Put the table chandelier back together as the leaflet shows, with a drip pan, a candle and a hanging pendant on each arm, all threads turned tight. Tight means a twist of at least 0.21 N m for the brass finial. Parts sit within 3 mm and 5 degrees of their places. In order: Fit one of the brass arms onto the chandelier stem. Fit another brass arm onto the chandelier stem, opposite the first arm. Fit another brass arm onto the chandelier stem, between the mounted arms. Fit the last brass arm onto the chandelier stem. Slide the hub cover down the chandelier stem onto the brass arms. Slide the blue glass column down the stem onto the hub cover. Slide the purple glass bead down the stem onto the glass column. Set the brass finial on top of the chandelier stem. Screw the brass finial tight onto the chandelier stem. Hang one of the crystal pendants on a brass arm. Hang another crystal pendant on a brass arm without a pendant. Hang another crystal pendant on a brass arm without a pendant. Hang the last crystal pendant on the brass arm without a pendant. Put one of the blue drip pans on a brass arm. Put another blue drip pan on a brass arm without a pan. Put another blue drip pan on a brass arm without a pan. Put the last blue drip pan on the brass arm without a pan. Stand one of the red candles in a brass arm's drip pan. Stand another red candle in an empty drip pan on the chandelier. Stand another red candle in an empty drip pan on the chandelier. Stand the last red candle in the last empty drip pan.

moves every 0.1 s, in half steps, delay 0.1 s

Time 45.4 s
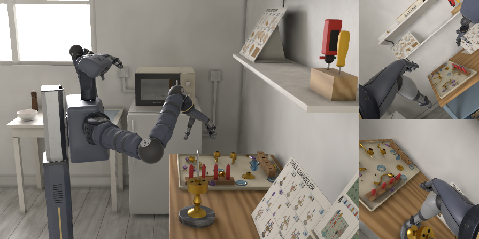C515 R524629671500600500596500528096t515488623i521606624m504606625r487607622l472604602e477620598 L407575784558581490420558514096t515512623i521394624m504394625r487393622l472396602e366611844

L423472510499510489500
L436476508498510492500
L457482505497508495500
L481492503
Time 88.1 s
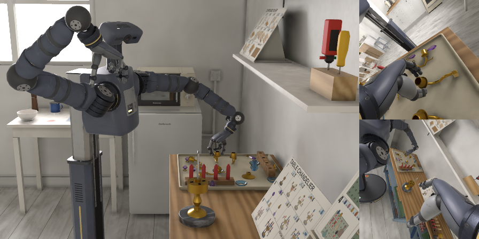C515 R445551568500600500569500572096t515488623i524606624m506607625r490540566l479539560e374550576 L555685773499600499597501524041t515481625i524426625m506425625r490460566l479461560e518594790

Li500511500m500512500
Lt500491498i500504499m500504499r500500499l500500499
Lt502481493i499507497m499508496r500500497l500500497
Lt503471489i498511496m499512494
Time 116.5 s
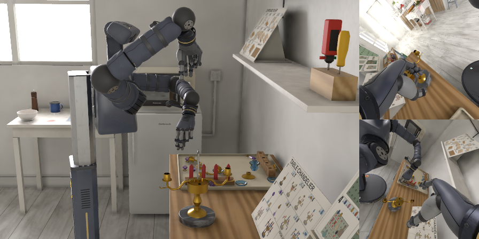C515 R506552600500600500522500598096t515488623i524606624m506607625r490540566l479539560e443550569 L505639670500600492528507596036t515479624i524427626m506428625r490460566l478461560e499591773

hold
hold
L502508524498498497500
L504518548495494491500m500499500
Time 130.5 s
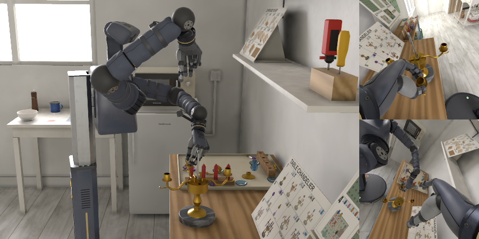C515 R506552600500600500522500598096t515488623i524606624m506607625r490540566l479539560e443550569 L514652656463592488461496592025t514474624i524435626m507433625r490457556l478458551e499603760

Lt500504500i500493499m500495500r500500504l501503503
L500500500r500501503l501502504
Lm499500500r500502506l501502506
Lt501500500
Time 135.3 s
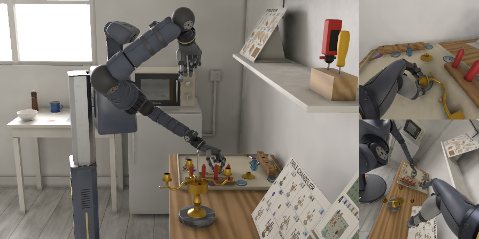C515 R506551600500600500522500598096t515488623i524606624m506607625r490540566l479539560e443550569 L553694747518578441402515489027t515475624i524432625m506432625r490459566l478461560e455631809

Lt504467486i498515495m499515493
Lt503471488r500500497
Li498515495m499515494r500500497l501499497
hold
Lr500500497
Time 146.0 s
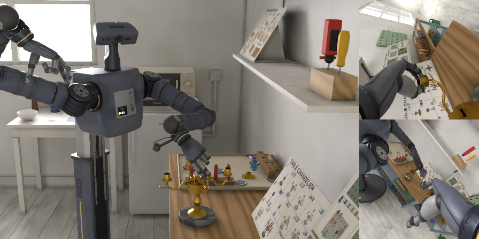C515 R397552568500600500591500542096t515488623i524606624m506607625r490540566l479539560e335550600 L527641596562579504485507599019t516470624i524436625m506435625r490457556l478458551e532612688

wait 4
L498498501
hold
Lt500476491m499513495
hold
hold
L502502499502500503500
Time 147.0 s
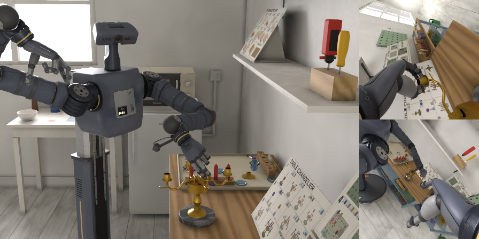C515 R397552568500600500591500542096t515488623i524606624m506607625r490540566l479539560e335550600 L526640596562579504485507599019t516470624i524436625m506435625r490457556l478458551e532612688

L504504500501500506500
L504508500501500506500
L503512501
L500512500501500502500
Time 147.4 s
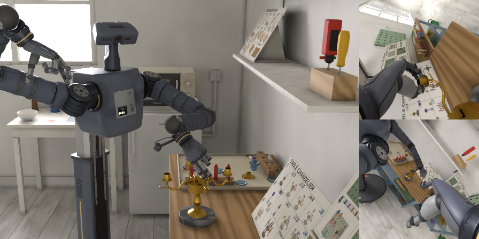C515 R397552568500600500591500542096t515488623i524606624m506607625r490540566l479539560e335550600 L527642596559581505485505599019t515470624i524436625m506435625r490457556l478458551e532612689

L500510500
L500506500
hold
hold
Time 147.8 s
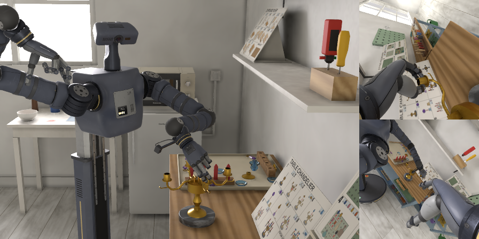C515 R397552568500600500591500542096t515488623i524606624m506607625r490540566l479539560e335550600 L527644596558581505485505599019t515470624i524436625m506435625r490457556l478458551e532613689

L502516499
L501530497
L500534496
L500526496
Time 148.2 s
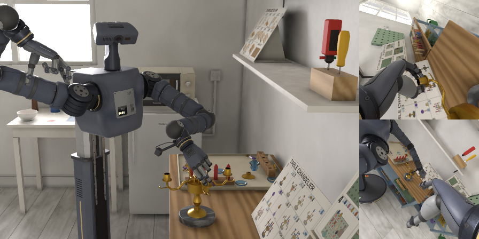C515 R397552568500600500591500542096t515488623i524606624m506607625r490540566l479539560e335550600 L527648595558581505485505599019t515470624i524436625m506435625r490457556l478458551e531616689

L501516497
hold
Lt502478492
hold
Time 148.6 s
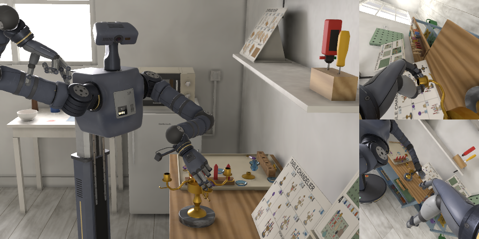C515 R397552568500600500591500542096t515488623i524606624m506607625r490540566l479539560e335550600 L527651595558581505485505599019t514469624i524436625m506434626r490457556l478458551e530617689

Lt502483495i499507498m500511495
Lt501494499i500502500m500504499
Lt500501500i500499500m500499500
Lt500502500i500498500m500498500
Lt500503500i500497500m500497500
Lt500504500i500496500m500496500
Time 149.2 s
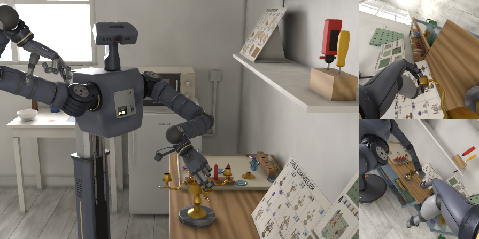C515 R397552568500600500591500542096t515488623i524606624m506607625r490540566l479539560e335550600 L528651595558581505485505599024t514472624i524434625m506431626r490457556l478458551e530617689

Lt501506500i500494500m500496499r500502504l500501504
Li500496500r500501504l500501503
Lt501504500i500497500r500502507l501502506
Ll500500503
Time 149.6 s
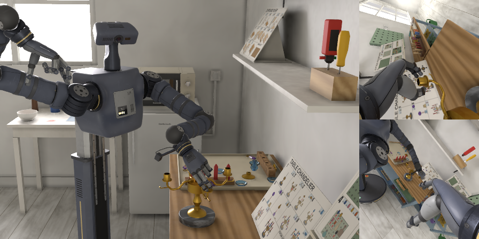C515 R397552568500600500591500542096t515488623i524606624m506607625r490540566l479539560e335550600 L527651595558581505485505599034t515477624i524429625m506427625r490459559l478459554e530617689

Lr500500504l500500503
Lr500500502l500500502
Lr500500502
Lr500500502
Lr500500502l501500501
L500498500
L500482500e506486499
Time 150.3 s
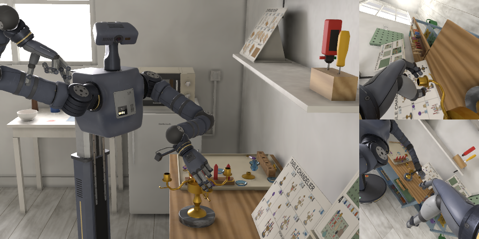C515 R397552568500600500591500542096t515488623i524606624m506607625r490540566l479539560e335550600 L528651595558581505485505599036t515479624i524428625m506427625r490459566l479460559e530617689

L500466500l500501501
L501464502
L500468500
L500482500
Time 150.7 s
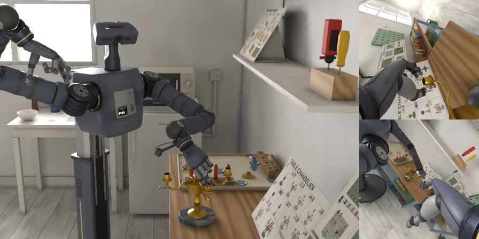C515 R397552568500600500591500542096t515488623i524606624m506607625r490540566l479539560e335550600 L528646595558581505485505599036t515479624i524428625m506427625r490459566l479461560e531613688

hold
hold
Lt500501501i499498501m500501500
Lt500508502i498490502m500509496
Lt500519502i496480502m499522480
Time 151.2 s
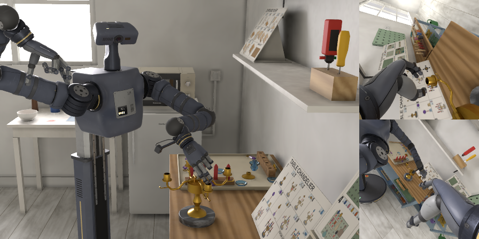C515 R397552568500600500591500542096t515488623i524606624m506607625r490540566l479539560e335550600 L528644595558581505485505599037t515479624i524427626m506428625r490459566l479461560e532612688

Lt501526500i494473499m500527460
Lt500526497i494477497m501519456
Li495486497m501507471
Lm501502490
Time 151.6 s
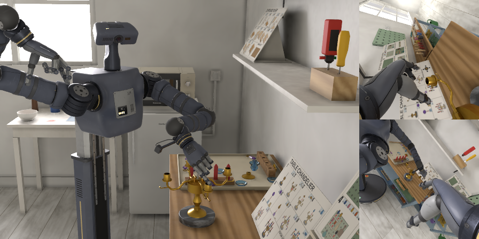C515 R397552568500600500591500542096t515488623i524606624m506607625r490540566l479539560e335550600 L528644595558581505485505599066t515508624i517397625m506456581r490459566l479461560e532612688

Lm500500496
Lm500500498
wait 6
L501496502
L501478502
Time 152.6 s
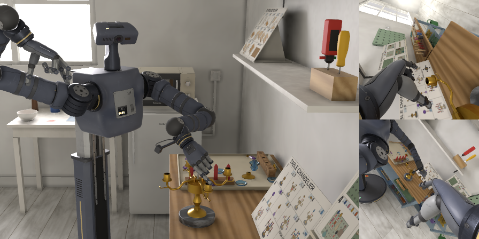C515 R397552568500600500591500542096t515488623i524606624m506607625r490540566l479539560e335550600 L528644595558581505485505599072t515513623i515394623m506457574r490459566l479461560e532612688

L502458503499498503500t501498501i500502501
L510442515500494504500
L525438529499488507500t500496501i499506502
L547462552498480513500t500496501i500505501e527484536
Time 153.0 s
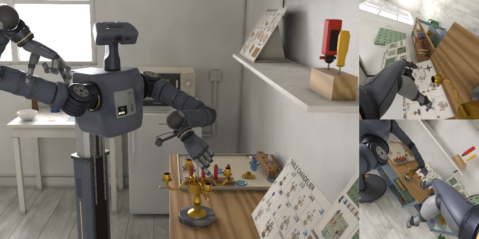C515 R397552568500600500591500542096t515488623i524606624m506607625r490540566l479539560e335550600 L529635596557582506483505598070t515511623i515395624m506457574r490459566l479461560e533609688

L565496572496470518500t500492502i500510502m500500499r500500499l500500499e530500559
L576520584495464519500t500496501i500503500m500499500r500501500l501500500
L581532588493464520500t500492500i500508500m500499500
L580538591491464521500t500492499i500502499m500500501
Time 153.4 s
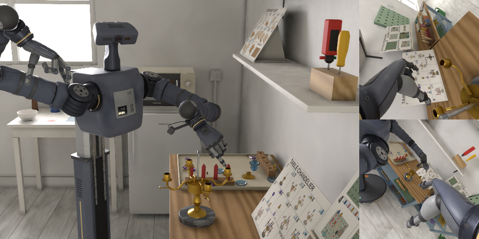C515 R397552568500600500591500542096t515488623i524606624m506607625r490540566l479539560e335550600 L541633611545588514463505593059t515505625i515404626m506456574r490460566l479461559e539609700

L576538593491462521500i500506500
L574538596488462520500t500493499i500504500
L570536598487462518500t500489500i500509500r500499500e503516597
L567538600486462517500t500495500i500504500m500500499e499510597
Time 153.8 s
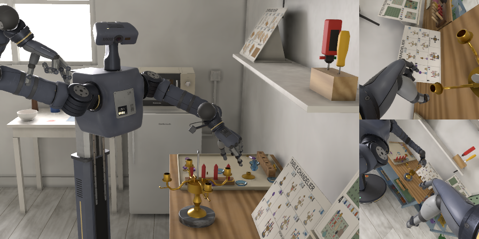C515 R397552568500600500591500542096t515488623i524606624m506607625r490540566l479539560e335550600 L559643634523596516435503576046t515495624i515411626m506456575r490460566l479461560e542616726

L565538601484462516500t500487500i501513500m500500497r500500498l500499498e491510599
L560538604483462514500t500497500i500505500m500500499r500500499l499500500e483510601
L556538609483462514500t500497500i500504500r499500500e478502601
L550540612482462512500t500498500i500504500r500500501l500500501e474496601
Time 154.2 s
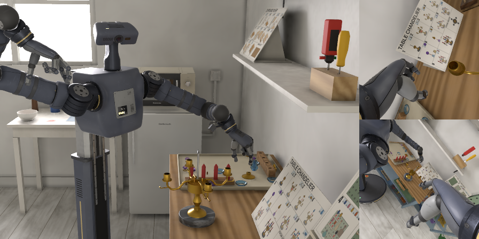C515 R397551568500600500591500542096t515488623i524606624m506607625r490540566l479539560e335550600 L571650654509599509417502556030t515484625i516422626m506456573r490460565l479461558e540618743

L546540612481462511500i500505500m500500501e468490600
L538540614480462509500t500497500i500505500e462482601
L534538619479462507500e459470598
L529538619478462505500t500491499i500509499m500500499r500500498l500500499e457460595
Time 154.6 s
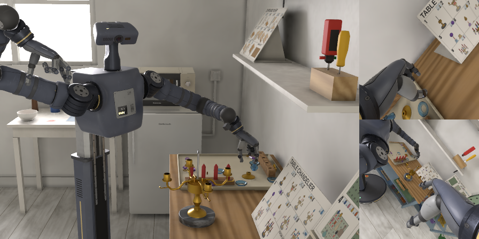C515 R398551568500600500591500542096t515488623i524606624m506607625r490540566l479539560e335550600 L581659678500600495404501529027t515483625i515425626m506456574r490460566l479461559e533616765

L525538619478462505500t500498500i500501500m500500501r499500500l501500500e458448585
L520540619479462503500t500495499i500505499m500500499r500500499
L519540620478464501500t500502500i500496500m500500501r500500501l500500501
L518542618478464498500
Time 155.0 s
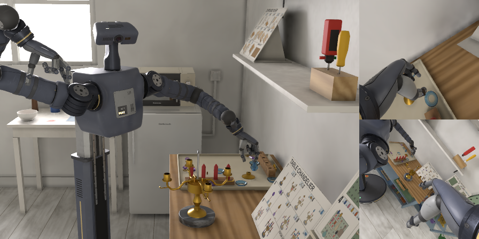C515 R397552568500600500591500542096t515488623i524606624m506607625r490540566l479539560e335550600 L587669707501597476400500497019t515478624i516430625m506457574r490460565l479461559e521601788

L518546611480464497500
L513560585484472500500
L508572555488482500500
L504564528
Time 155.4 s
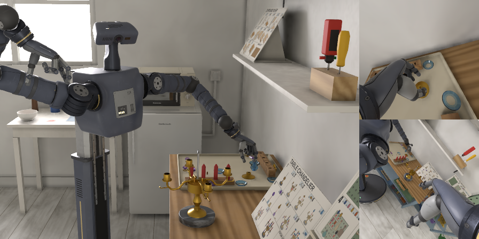C515 R397551568500600500591500542096t515488623i524606624m506607625r490540566l479539560e335550600 L591678726508593464403499476022t515479624i516427625m506457575r490460566l478461560e518594792

L501546511
L501524502502498499500
hold
hold
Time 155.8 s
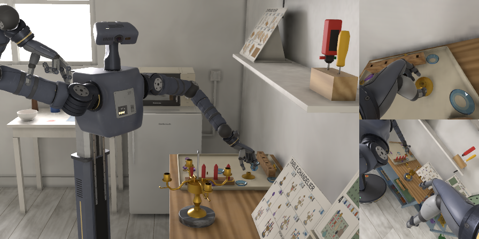C515 R398551568500600500591500542096t515488623i524606624m506607625r490540566l479539560e335550600 L592689730510592463404499472023t515479624i516427625m506457575r490460566l478461560e517600791

hold
hold
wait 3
L502500499
hold
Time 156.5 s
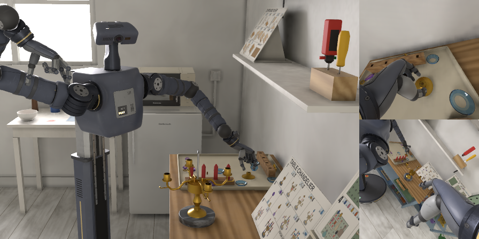C515 R397552568500600500591500542096t515488623i524606624m506607625r490540566l479539560e335550600 L592689730510592463404499472023t515479624i516427625m506457575r490460566l478461560e517601791

L500500500
hold
L498508501
L498524501499500498500
L497530499
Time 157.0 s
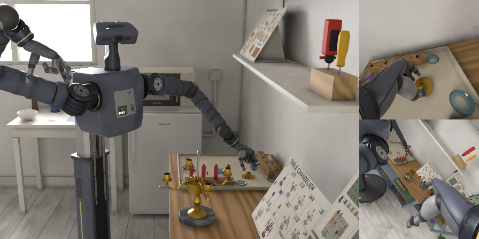C515 R397552568500600500591500542096t515488623i524606624m506607625r490540566l479539560e335550600 L592689730510592463404499472023t515479624i516427625m506457575r490460566l478461560e517601791

L498526501
L500516500
hold
hold
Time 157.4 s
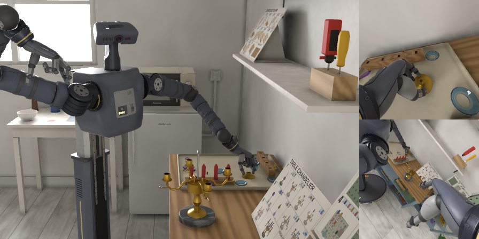C515 R397551568500600500591500542096t515488623i524606624m506607625r490540566l479539560e335550600 L591695730511592462404500472023t515479624i516427625m506457575r490460566l478461560e517606790

L500500500t500496500i500503500
Lt500490500i500511500
Lt500492499i500508499m500500499r500500499l501500499
Lt500499500i500501500m500500499r500499500l501500500
Lt500498500i500499500m500499500r500500501
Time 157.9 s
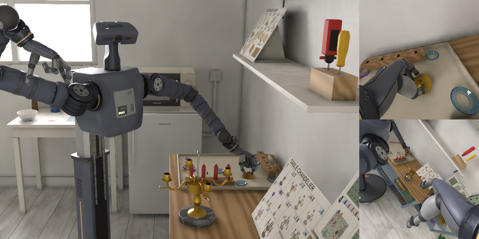C515 R397552568500600500591500542096t515488623i524606624m506607625r490540566l478539560e335550600 L591695730511592463404500472012t515472624i516434625m506457574r490460566l479461560e517606790

Lt501492498i501509498m500500499r500500499l500500499
Lt502479493i503523492m500500497r500500497l500500497
Lt503469487i505533486
Li505531486m500500497r500500497l501500497
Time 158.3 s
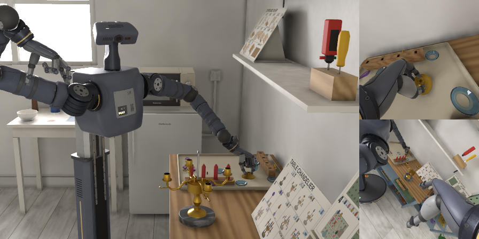C515 R397552568500600500591500542096t515488623i524606624m506607625r490540566l479539560e335550600 L591695730511592463404500472008t515470623i516436625m506456572r490460564l479461558e517606790

Lt503469487m500500497r500500497l501499498
Lt504472489i504527488m500500497l501499498
Lt503480493i503520493m500500497r500500497l500500498
Lt502489497i501512497m500500497l500500498
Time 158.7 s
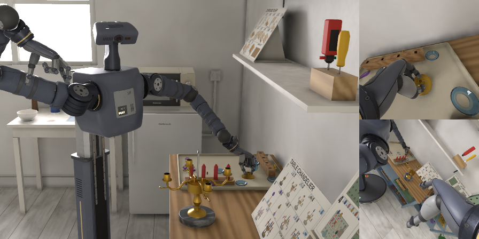C515 R397552568500600500591500542096t515488623i524606624m506607625r490540566l479539560e335550600 L591695730511592463404500472008t515469623i517437625m506456568r490460561l479460555e517606790

L500496500t502492498i500508498m500500497r500500497l500500498
L500480500m500500497r500499497l500499498
L500460500t501493498i500508497m500500497l500499498
L493440492500506500500i500507498m500499498
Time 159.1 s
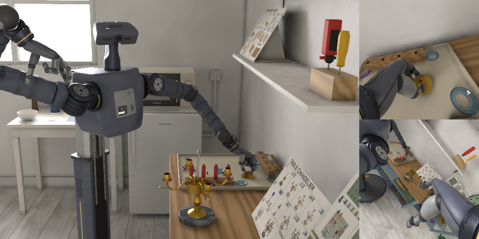C515 R398551568500600500591500542096t515488623i524606624m506607625r490540566l479539560e335550600 L591692730511592463404500472009t516470624i516436625m507456565r490459558l479460552e517602791

L486426478500514500500t501492498i501508498m500499498r499499499l500499499
L470426455500526500500t501488497i502512497m500499499
L455436431498540501500t502484496i503516495r499498499
L447442417498548501500t502482494i503518493
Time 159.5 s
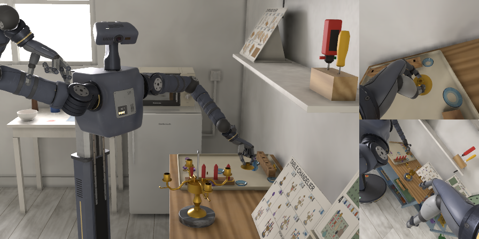C515 R397551568500600500591500542096t515488623i524606624m506607625r490540566l479539560e335550600 L588679725507592462402500482009t516470624i515436625m507455563r490458556l478458551e518592793

L447442413500552500500t502480494i503520493
L446442411500552500500t502478493i503522492
L444440412500552500500
L443440410498552501500t502480493i504520493
